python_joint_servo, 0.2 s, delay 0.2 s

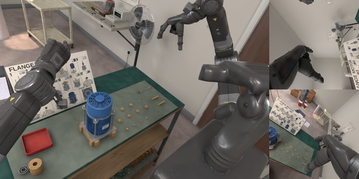R joints 116 51 -56 95 -96 115 -139, 412 -290 1370, 0 0 -100, 100 0 0, 96, tips 15 -12 123, 23 106 124, 6 106 125, -10 40 66, -21 39 60. L joints 102 57 -83 110 37 -20 3, 580 146 1324, 96 -7 -26, -6 89 -46, 72, tips 15 12 123, 15 -105 124, 6 -44 74, -10 -40 66, -21 -39 60. Torso joints 347. Base. Camera -4 337 1664, 52 -59 -62, -64 -75 17
right.servo_j([2.020, 0.896, -0.979, 1.666, -1.672, 2.007, -2.432])
right.gripper.move(0.096)
right.move_thumb(0.015, -0.012, 0.123)
right.move_index(0.023, 0.106, 0.124)
right.move_middle(0.006, 0.106, 0.125)
right.move_ring(-0.010, 0.040, 0.066)
right.move_little(-0.021, 0.039, 0.060)
left.servo_j([1.773, 0.998, -1.446, 1.922, 0.647, -0.357, 0.055])
left.gripper.move(0.072)
left.move_thumb(0.015, 0.012, 0.123)
left.move_index(0.015, -0.105, 0.124)
left.move_middle(0.006, -0.044, 0.074)
left.move_ring(-0.010, -0.040, 0.066)
left.move_little(-0.021, -0.039, 0.060)
torso.move(0.347)
base.move(0.000, 0.000, 0.000)

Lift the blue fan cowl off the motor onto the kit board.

right.move_middle(0.005, 0.106, 0.125)
right.move_ring(-0.010, 0.040, 0.067)
left.servo_j([1.697, 1.096, -1.433, 2.050, 0.996, -0.675, 0.405])
left.gripper.move(0.071)
left.move_index(0.015, -0.106, 0.124)
left.move_middle(0.007, -0.043, 0.074)
